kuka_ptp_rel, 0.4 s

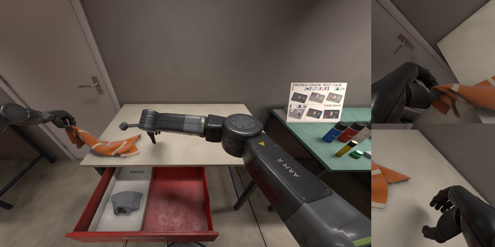R joints 89 -8 -96 64 -127 68 -108, 559 160 244, 3 0 -100, 98 17 3, 45, tips 15 17 124, 21 77 125, 4 77 125, -12 77 122, -27 80 110. L joints 89 71 -89 62 100 -42 -14, 580 580 299, 18 0 -98, -98 0 -18, 2, tips 18 -43 123, 22 -62 125, 8 -59 128, -12 -53 122, -28 -56 109. Torso joints 304. Base. Camera 96 3 711, 78 -1 -63, -2 -100 0

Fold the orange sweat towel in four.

R: GRIP(45.5)
L: PTP_REL {A1 -0.02, A2 -2.92, A3 0.33, A4 -1.76, A5 -0.25, A6 -0.55, A7 -0.02}
L: GRIP(0.0)
SET_base({forward 0.0, left 0.1, turn_left 1.29})
